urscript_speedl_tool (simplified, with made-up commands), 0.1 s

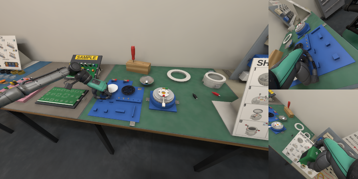R 522 3 115, -2 100 0, 0 0 100, 37, tips 15 18 124, 23 70 125, 6 70 126, -10 43 56, -22 42 51. L -203 416 399, 0 100 0, -100 0 5, 17, tips 17 -24 107, 17 -68 108, 6 -44 69, -9 -40 61, -21 -40 55. Base. Head 11 27. Camera 1198, -3 66 75, 100 5 0

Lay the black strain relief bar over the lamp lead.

right: speedl(in_tool([0.000, 0.000, 0.000, 0.00, 0.00, 0.00]), a=5)
right: rq_move(195)
right: set_thumb([0.000, 0.000, 0.000])
right: set_index([0.000, 0.000, 0.000])
right: set_middle([0.000, 0.000, 0.000])
right: set_ring([0.000, 0.000, 0.000])
right: set_little([0.000, 0.000, 0.000])
left: speedl(in_tool([0.000, 0.000, 0.000, 0.00, 0.00, 0.00]), a=5)
left: rq_move(250)
left: set_thumb([0.000, 0.000, 0.000])
left: set_index([0.000, 0.000, 0.000])
left: set_middle([0.000, 0.000, 0.000])
left: set_ring([0.000, 0.000, 0.000])
left: set_little([0.000, 0.000, 0.000])
set_base([0.000, 0.000, 0.00])
set_head([0.00, 0.00])
